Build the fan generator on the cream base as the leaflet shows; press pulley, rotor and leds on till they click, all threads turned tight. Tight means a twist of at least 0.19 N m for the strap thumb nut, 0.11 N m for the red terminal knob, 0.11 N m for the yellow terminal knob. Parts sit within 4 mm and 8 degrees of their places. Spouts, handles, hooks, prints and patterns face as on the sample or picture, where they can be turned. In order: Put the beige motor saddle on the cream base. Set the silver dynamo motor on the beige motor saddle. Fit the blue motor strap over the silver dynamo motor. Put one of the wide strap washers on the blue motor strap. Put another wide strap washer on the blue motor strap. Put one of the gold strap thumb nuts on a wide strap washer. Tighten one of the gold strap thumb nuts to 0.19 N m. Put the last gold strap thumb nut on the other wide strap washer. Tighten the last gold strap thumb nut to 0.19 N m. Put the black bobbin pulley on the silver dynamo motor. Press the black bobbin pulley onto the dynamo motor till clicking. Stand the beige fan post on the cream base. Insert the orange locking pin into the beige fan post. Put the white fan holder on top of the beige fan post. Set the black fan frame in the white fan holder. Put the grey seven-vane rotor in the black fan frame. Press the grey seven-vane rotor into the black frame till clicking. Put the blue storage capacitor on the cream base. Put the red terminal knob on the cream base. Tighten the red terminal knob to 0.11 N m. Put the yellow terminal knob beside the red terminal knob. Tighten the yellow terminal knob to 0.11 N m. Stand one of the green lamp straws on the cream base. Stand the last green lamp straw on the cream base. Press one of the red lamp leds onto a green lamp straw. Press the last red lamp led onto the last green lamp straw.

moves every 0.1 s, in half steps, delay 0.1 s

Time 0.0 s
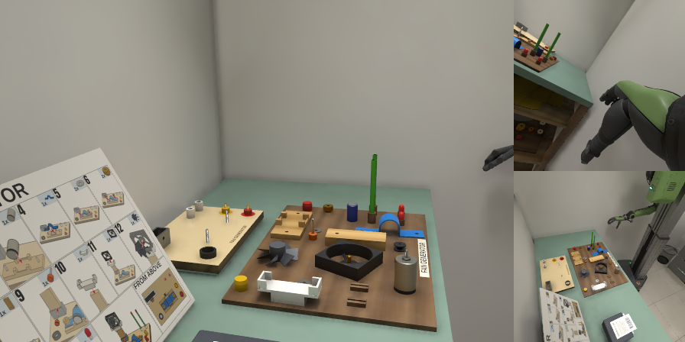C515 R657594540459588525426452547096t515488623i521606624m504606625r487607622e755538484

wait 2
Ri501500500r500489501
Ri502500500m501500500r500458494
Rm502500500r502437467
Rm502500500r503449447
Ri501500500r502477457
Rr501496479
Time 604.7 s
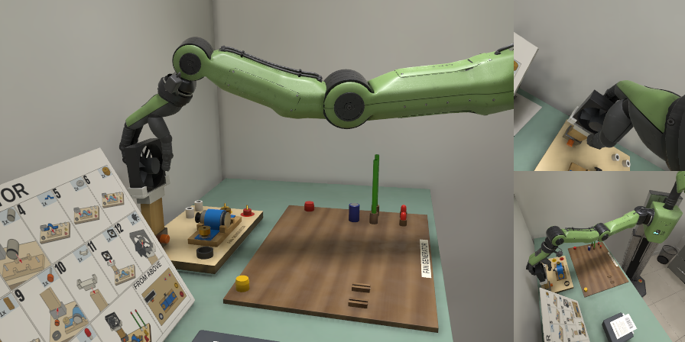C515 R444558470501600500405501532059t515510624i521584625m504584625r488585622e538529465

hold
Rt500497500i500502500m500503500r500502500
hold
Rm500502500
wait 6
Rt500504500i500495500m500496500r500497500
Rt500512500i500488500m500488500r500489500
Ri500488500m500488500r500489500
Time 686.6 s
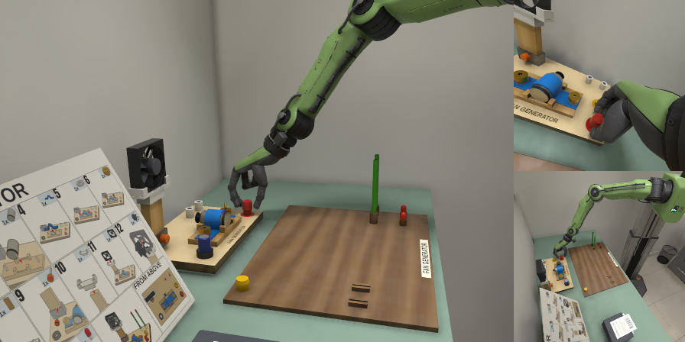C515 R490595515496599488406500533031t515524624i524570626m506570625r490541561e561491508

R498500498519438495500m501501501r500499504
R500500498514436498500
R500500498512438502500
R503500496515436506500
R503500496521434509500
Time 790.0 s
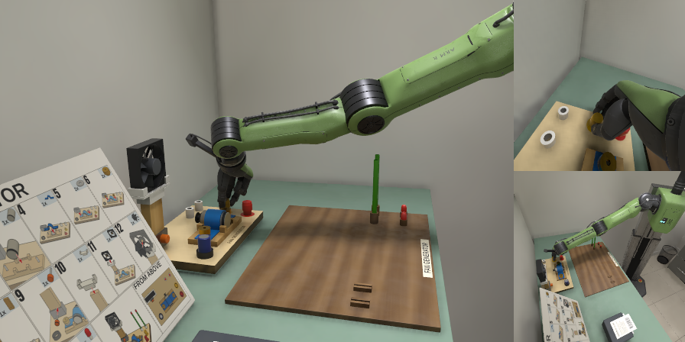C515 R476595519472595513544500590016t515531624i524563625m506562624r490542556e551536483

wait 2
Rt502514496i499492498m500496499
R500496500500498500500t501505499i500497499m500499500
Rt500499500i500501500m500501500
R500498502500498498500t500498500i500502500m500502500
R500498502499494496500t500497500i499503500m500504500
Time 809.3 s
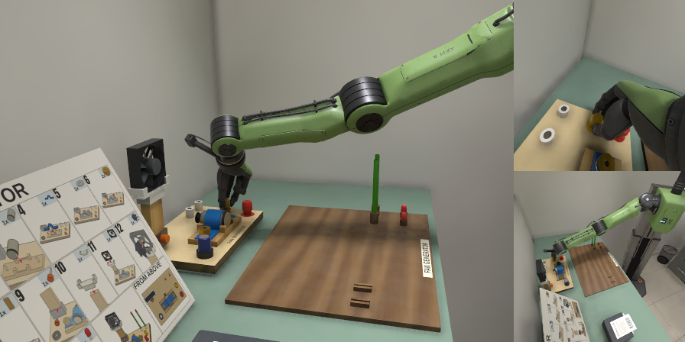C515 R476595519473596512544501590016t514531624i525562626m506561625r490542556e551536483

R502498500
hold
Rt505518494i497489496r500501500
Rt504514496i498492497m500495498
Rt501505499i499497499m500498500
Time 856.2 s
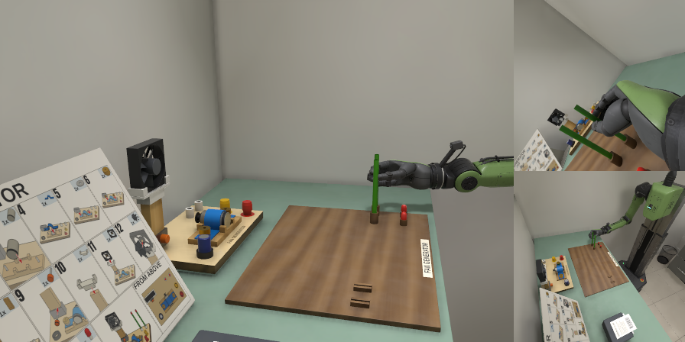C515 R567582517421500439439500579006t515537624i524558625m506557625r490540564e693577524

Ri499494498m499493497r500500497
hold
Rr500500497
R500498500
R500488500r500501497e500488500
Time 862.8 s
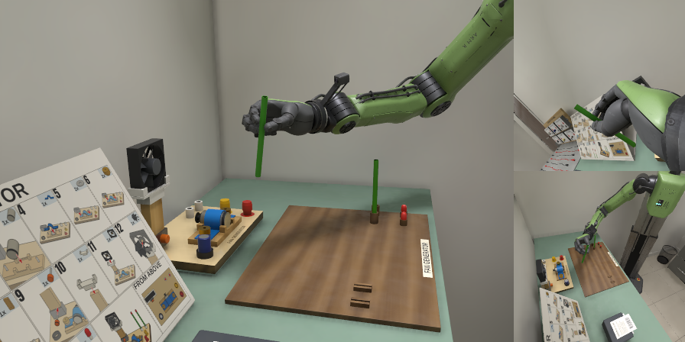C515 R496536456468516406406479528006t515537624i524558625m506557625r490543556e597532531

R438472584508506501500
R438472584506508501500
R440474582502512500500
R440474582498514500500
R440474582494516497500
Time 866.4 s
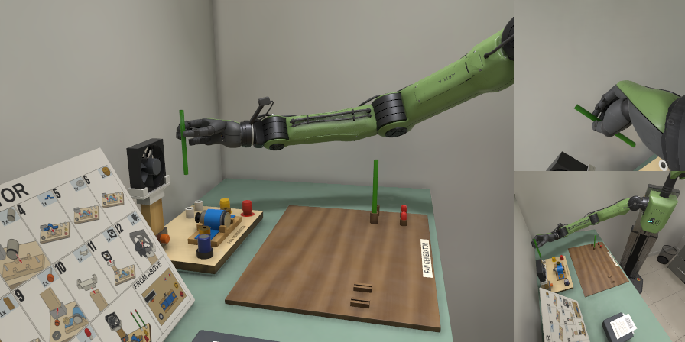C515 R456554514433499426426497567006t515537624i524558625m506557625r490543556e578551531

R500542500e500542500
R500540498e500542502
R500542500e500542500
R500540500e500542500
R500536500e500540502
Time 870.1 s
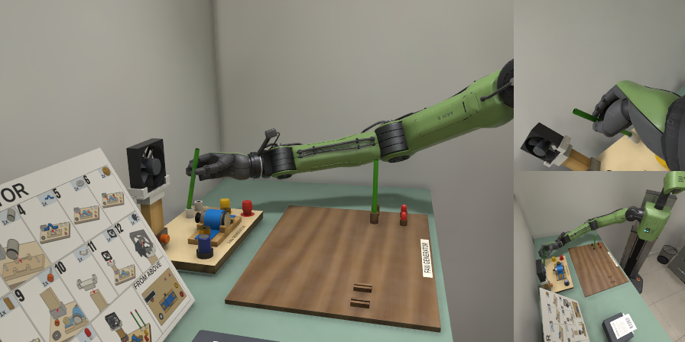C515 R461573512438503421421499562006t513537624i523556625m507559626r490543556e582565536

hold
hold
R502500500500500500500
hold
R500500498
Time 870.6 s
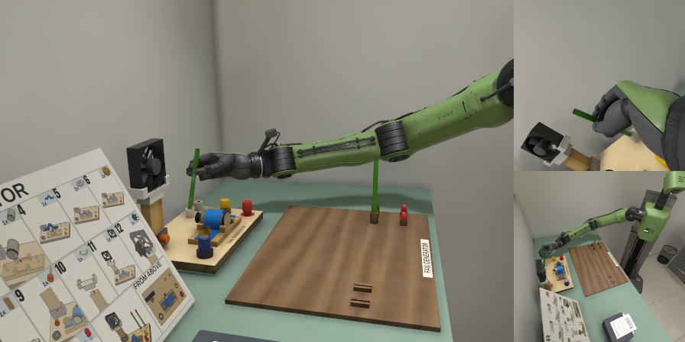C515 R461573512439503421421499561006t514536624i523556625m507559626r490543556e582565536

hold
R496502499500502500500
R492502501500504502500t505512497i500498499
R487502504497506504500
R485502506497506504500
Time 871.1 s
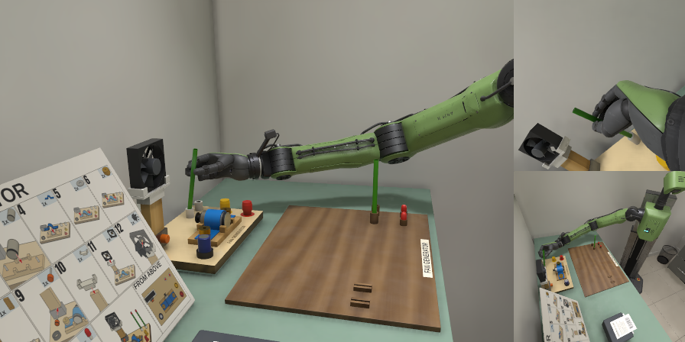C515 R459573513437501423423499563006t515537624i524557625m507558625r490543556e581567534

R483502508499508504500
R483502506499506504500
R490502503500504502500
R496502501t501512496i499495499
hold
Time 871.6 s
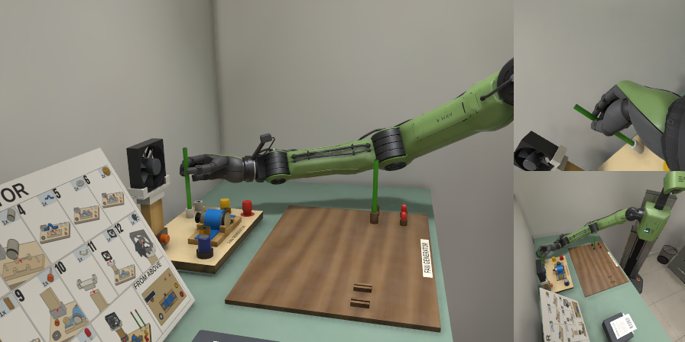C515 R456574514433499426426497567006t517537624i524558625m507557625r490543556e578569530

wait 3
Ri499495498m499493497
hold
hold
R500506500
R500512500
R500518500
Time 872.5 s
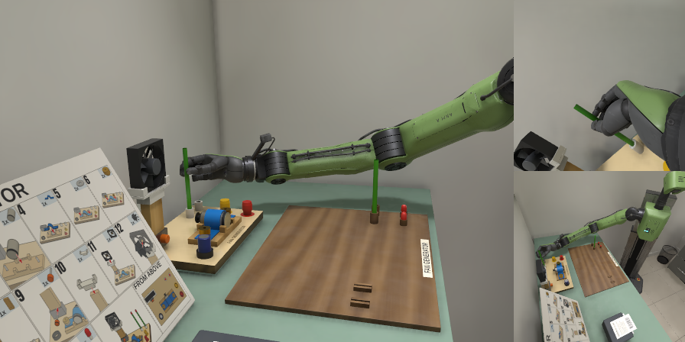C515 R456574514433499426426497567006t517537624i524558625m506557625r490543556e578569530

R500520500
R500520500t499512496
R500518500
R500516500
R500514500
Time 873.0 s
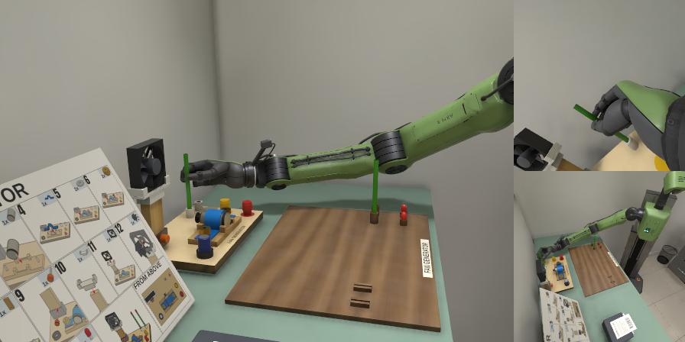C515 R456578514433499425425497567006t516537624i524558625m506557625r490543556e578571528

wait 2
R498504500t499509497i499496499m500495498
R498502500t500503499i500499499m500498499
R500502500500500500500t500499500i500501500m500501500
Rt500498500i500502500m500502500
Rt500497500i500503500m500503500
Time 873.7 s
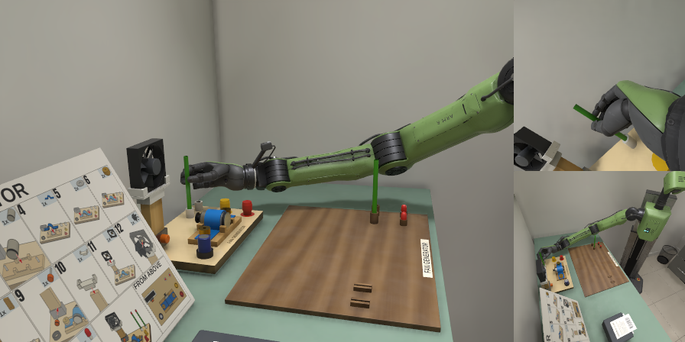C515 R456579514434499425425497566008t517536625i524559625m506559625r490543556e578571528

R500500500t500496500i500504500m500504500
Rt499494500i500505500m500505500r500498504
Rm500504500r500497506
Rr500498508
hold
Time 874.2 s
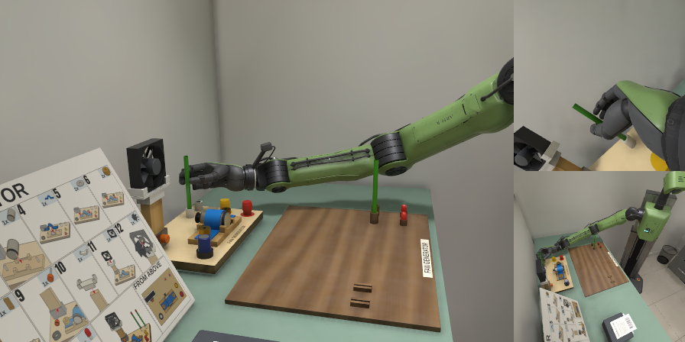C515 R456579514433499425425497566020t516529625i524565625m507565625r490540560e578571528

Rt499499500r500500504
hold
Rr500500502
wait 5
R500498500
hold
hold
hold
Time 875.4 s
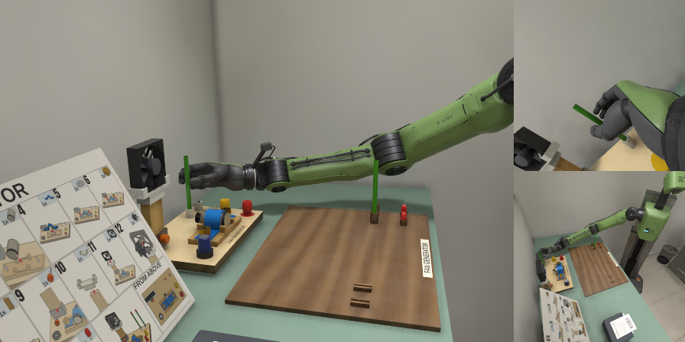C515 R456579514433499425425497567022t515528625i524565625m507565625r490540566e578571528

R520496515502492498500
R539494526505484497500t500496500i500504500m500504500
R551494513508474501500
R552498487509468505500
R555502469511464508500
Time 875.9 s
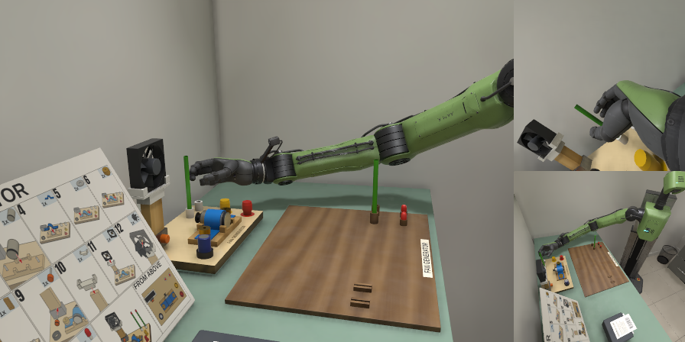C515 R466578516446503416416493554029t515525625i524569625m507569625r490540566e583566536

R557502466511464508500
R563504470511464506500
R566504473509464505500
R568504473510462503500
R570506474508462503500
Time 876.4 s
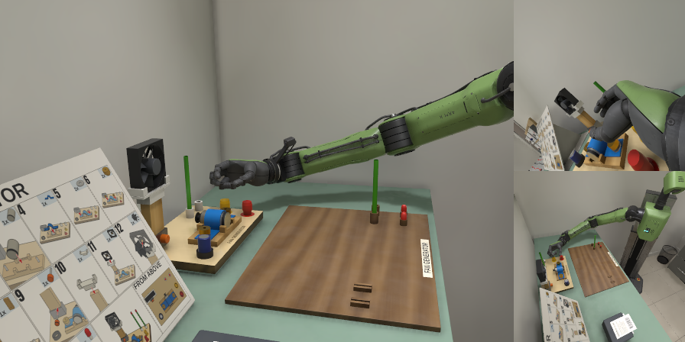C515 R482580507476509403404485523030t515524625i524569625m507569625r490540566e587562542

R572506476508462501500
R576506478506462501500
R577504483504462499500
R579504483504462499500
R579502487505462497500
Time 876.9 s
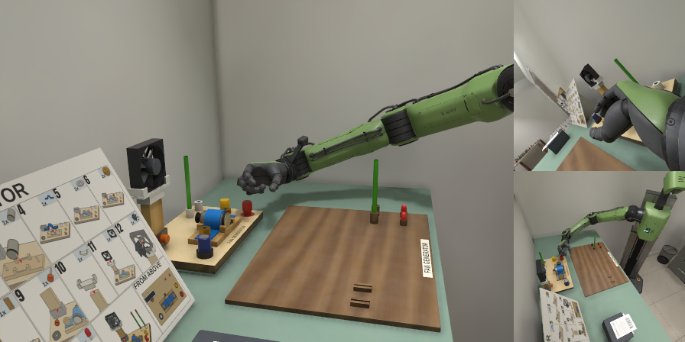C515 R503582502509514401402485489030t515524625i524569625m507569625r490540566e589556546

R580502489503462496500
R582500493501462494500
R581500495501462494500
R581496499501462492500
R580494503499462492500
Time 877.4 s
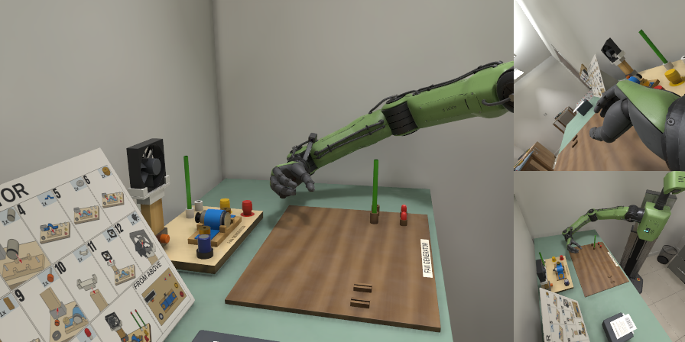C515 R524582501542514410410490457030t515524625i524569625m507569625r490540566e590550549

R580492507497462492500
R578492509497464490500
R575488513498464488500
R573484514496464487500
R568482518495466489500
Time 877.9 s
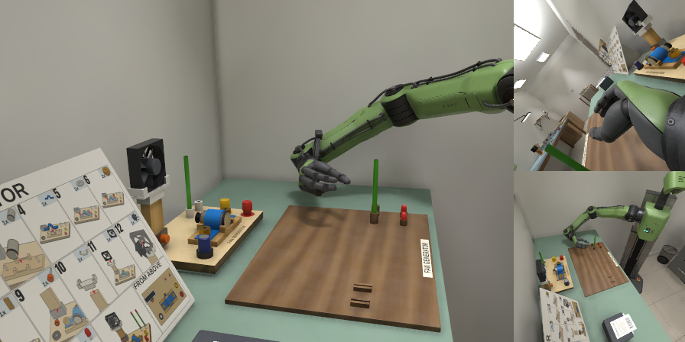C515 R547579505572505430431496428030t515524625i524569625m507569625r490540566e590544551

R562482519495468489500
R550484517495472489500
R537488513495480489500
R521492509497488494500
hold
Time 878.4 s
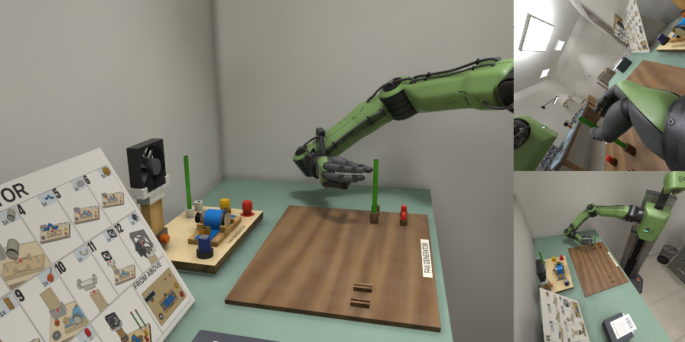C515 R557576509583497444444498417030t515524625i524569625m507569625r490540566e589541551

hold
hold
R505510493502502500500
R510520489502504500500
R514526488502506502500
R514528488504506503500
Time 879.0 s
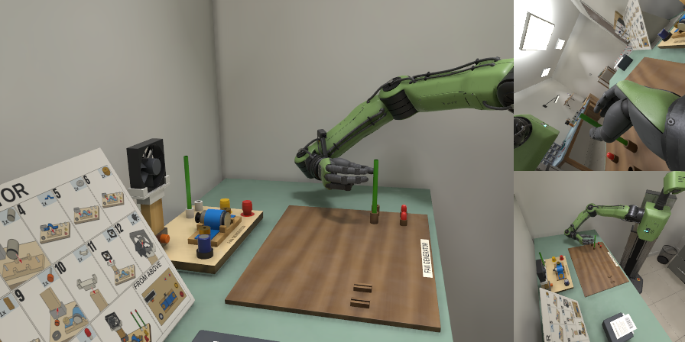C515 R558578508582497443443499418030t515524625i524569625m507569625r490540566e590541552

R514526490
R511522491502504500500
R507518495
R507514495502504500500
hold
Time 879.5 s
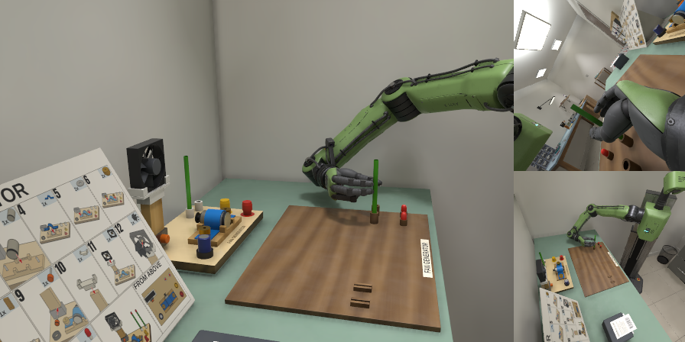C515 R561584505580499440440500420030t515524625i524569625m507569625r490540566e592542552

R502502498
hold
Rt500507500i500495500m500495500
hold
Ri500495500m500495500
Rt500501500i500499500m500499500
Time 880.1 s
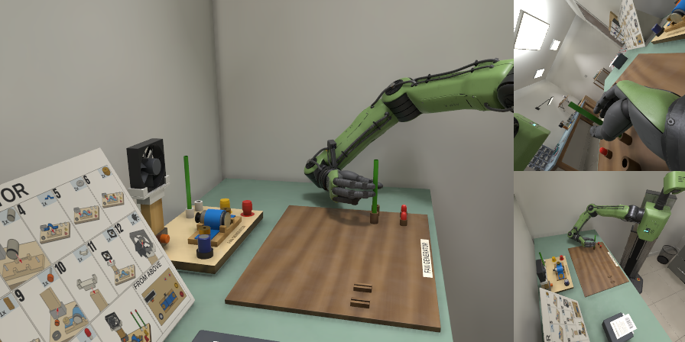C515 R561585505580499440440500420020t515530625i524565625m507565625r490540566e592542552

Rt500505498i499497499m500497499r500500499
Rt500502500i500497500m500497500r500500499
Rt500504499i500498500m500498499
Rt501506498i500497499m500497498r500500498
Rt500499500i500501500m499500500r500500501
Rt500502500i500499500m500498500r500500501
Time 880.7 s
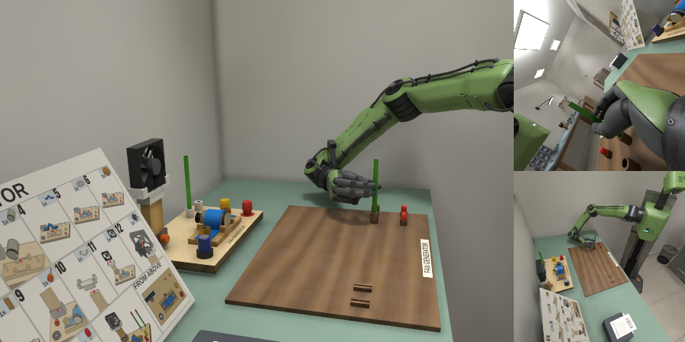C515 R561585505580499440440500420009t516536623i524560625m507560624r490540564e592542552

Rt500505499i499497500m500497500r500501498
Rt501510497i499494498m500495498r500500497
Rr500500497
Rt500505499i500497499m500497499r500500497
Rt500504499i500498500
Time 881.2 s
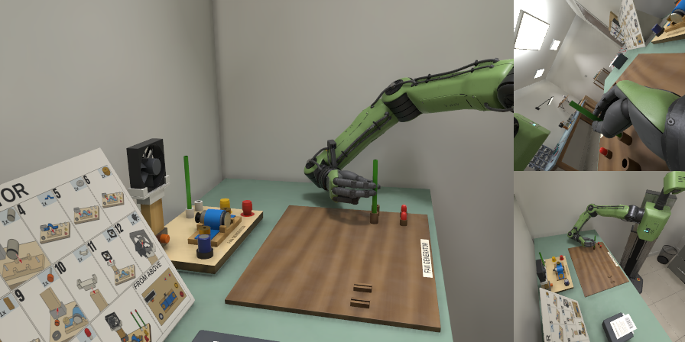C515 R561585505580499440440500420007t515537623i523559624m506559624r490541562e592542552

Rr500500497
R500500500t500503499m500498500r500501497
Rt500501500i500499500
Rm500499500r500501499
R500498500t500505499i499498500m499497499r500500501
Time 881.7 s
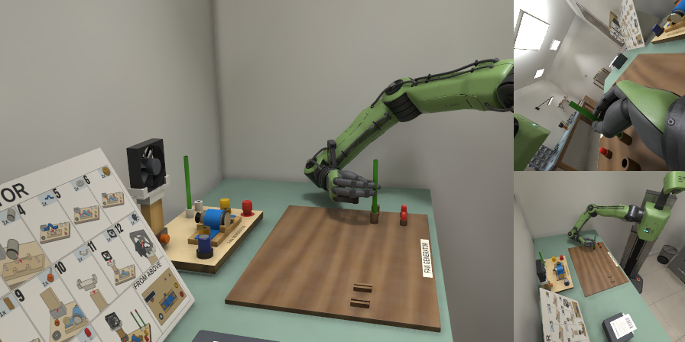C515 R561585505580499440440500420008t515536624i524559625m507559625r490542558e592542552

Rt501510497i499496499m499495498r500501500
Ri499495498r500501499
R500500500t501510497i499494498m500494498r500501498
hold
Rr500500499
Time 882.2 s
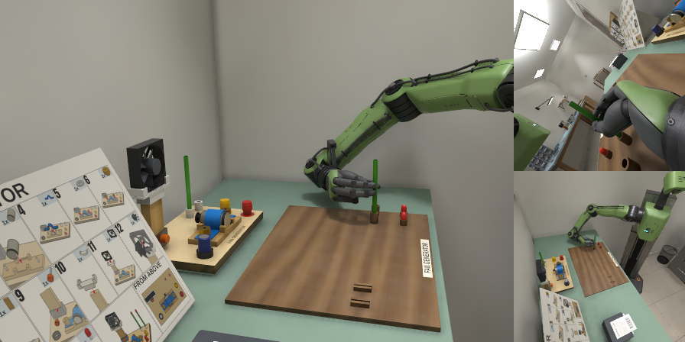C515 R561585505580500440440500420006t515537624i523558625m506558625r490543557e592542552

Rt501511496
R500494498500498500500
R500484498500492500500
R500474498500488500500
R498470498500486500500
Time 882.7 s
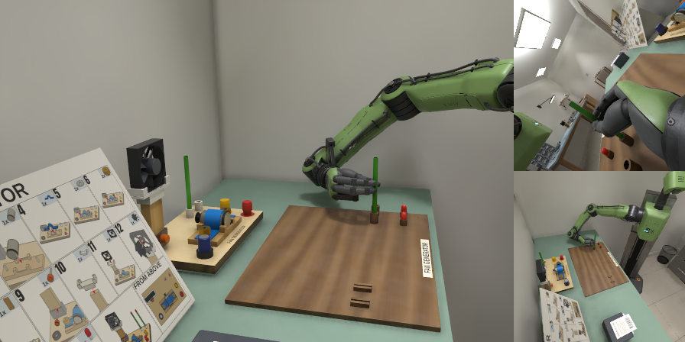C515 R561582505583499444444500417006t515538623i523558625m506558625r490543556e590540552

R499470496500486500500
R501474496500488500500
R500482498500492500500
R500492500500496500500
hold
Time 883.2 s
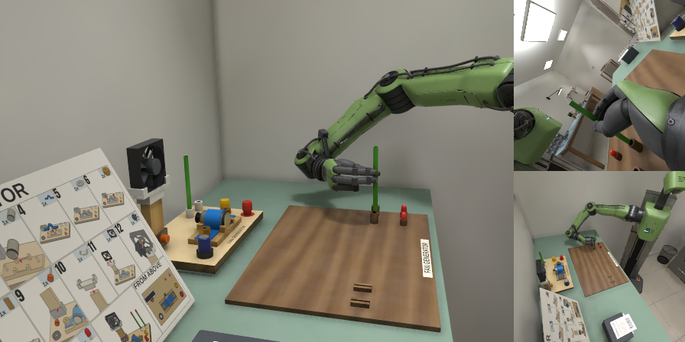C515 R561577505587500451451500413006t515538623i523558625m506558625r490543556e587536550

hold
hold
R479498505505508505500t501510497m499494497r500501499
R454498514509518509500
R434496521512526514500
R426496526514532514500
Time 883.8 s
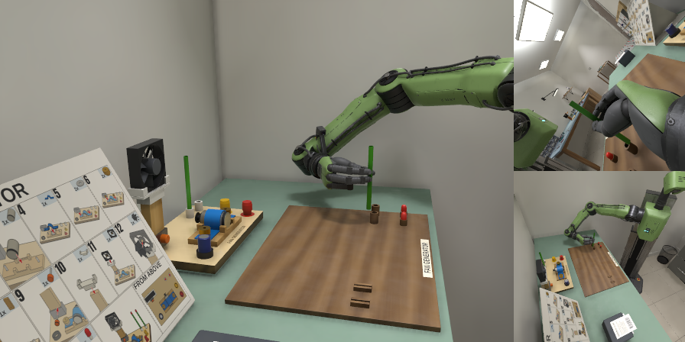C515 R555577507583505445444501417006t515537624i523558625m506558625r490544556e586536550

R422494525514534514500
R422494525512536514500
R424494526510538512500
R424494526509538511500
R426494526509538509500
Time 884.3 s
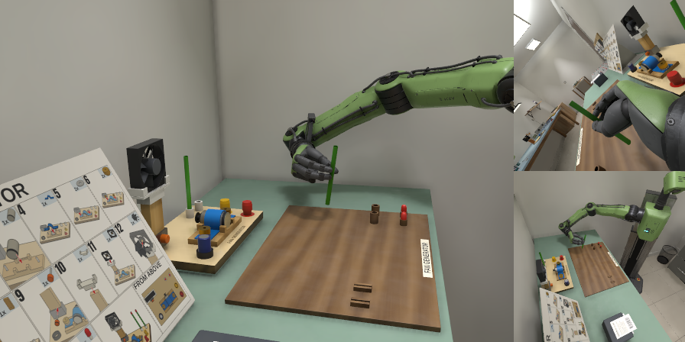C515 R532576513558523422420501441006t515537624i523558625m506558625r490544556e586538550

R426494526509538509500
R426496524507540509500
R426496524503540508500
R426496524501540506500
R428496524501540506500
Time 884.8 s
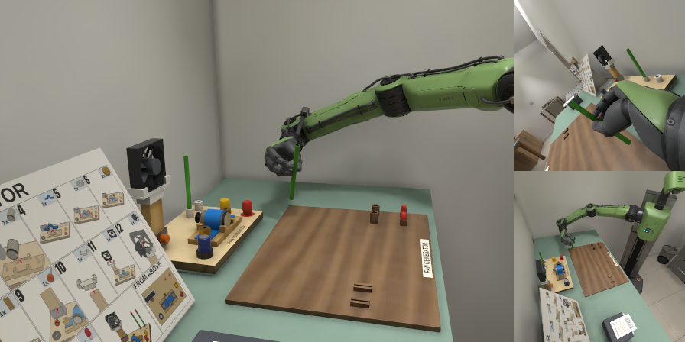C515 R513575519530529409405497468006t515537624i523558625m506558625r490544556e586540549

R430498522499540506500
R430498522497540506500
R432498523493540505500
R432498523491540505500
R434498521489540505500t500510496
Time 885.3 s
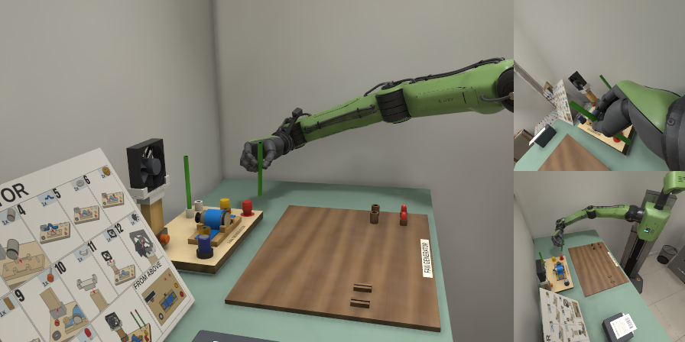C515 R494574525495527404400493503006t515537624i523558625m506558625r490544556e586545548

R437498519489538505500
R441500518488538502500
R441500516484538502500
R442502512483536504500
R441502504483536504500
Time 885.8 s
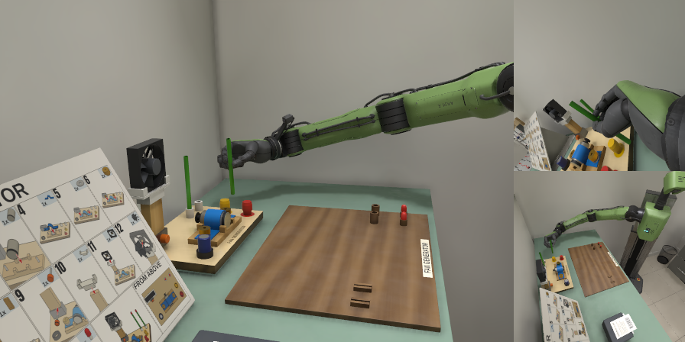C515 R476573530460514409408493539006t515537623i523558625m506558625r490544556e585553545

R441502492484536502500
R442502482484534502500
R449500475488528502500
R459500472492522503500
R476498481496514501500
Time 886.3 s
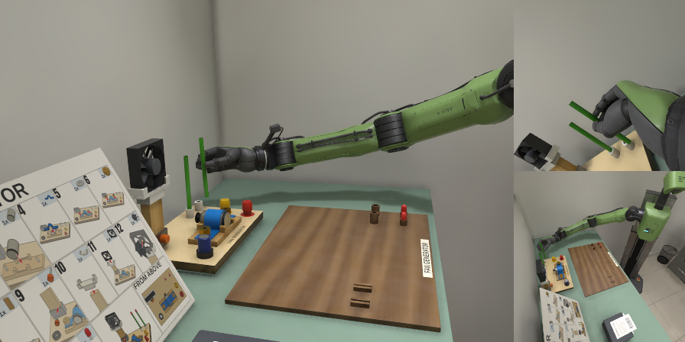C515 R462573527439503421421497561006t515537623i523558625m506558625r490544556e581563538

R491500493498506500500
hold
hold
hold
hold
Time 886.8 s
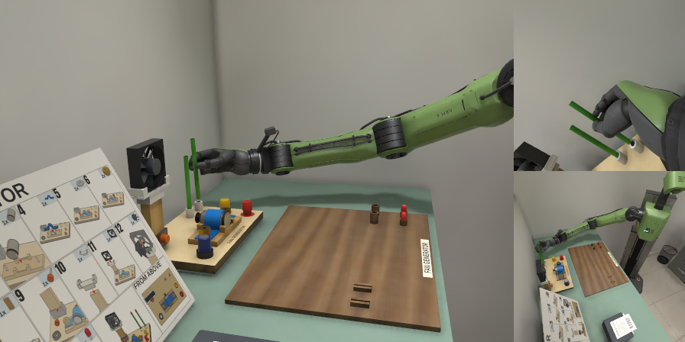C515 R460573526435502424424498565006t515537623i523558625m506558625r490544556e581563537

R502506502499498504500
R501514506497498506500
R499516504
R500510500500500502500
hold
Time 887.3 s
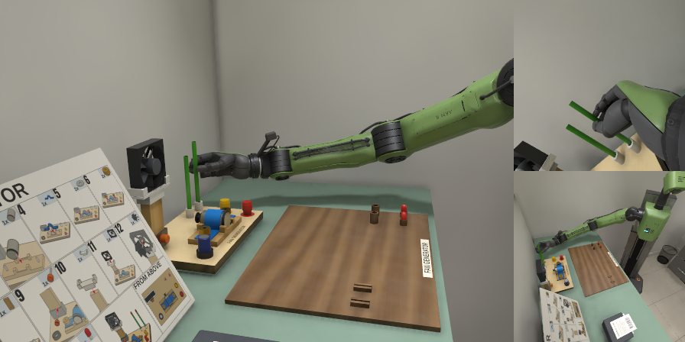C515 R460576526436499423423497564006t515537623i523558625m506558625r490544556e580566534

hold
hold
hold
R502502498
R505500495500496498500
R507500493
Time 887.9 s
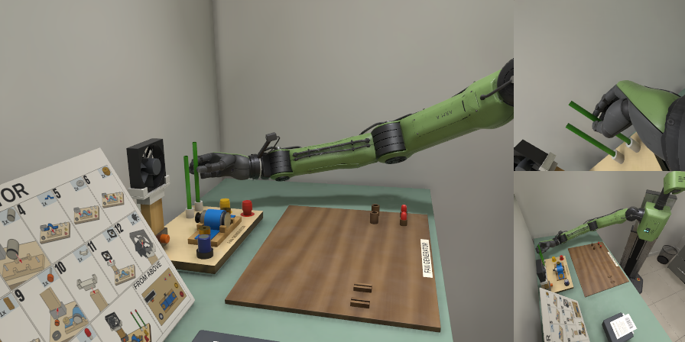C515 R460576526436499423423496564006t515537623i523558625m506558625r490544556e580566534

R509502493500494498500
R509500493
R509500491500494498500
R507500493t500510497i500497499m500493497
R507500495500496498500
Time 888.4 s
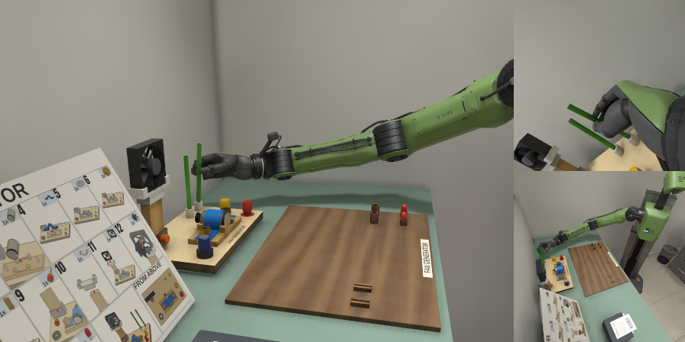C515 R463576524440500420420497560006t514537623i523557625m506559625r490544556e581565536

R505500497
R505500497
R503500496500498500500t503510497m500492496
hold
hold
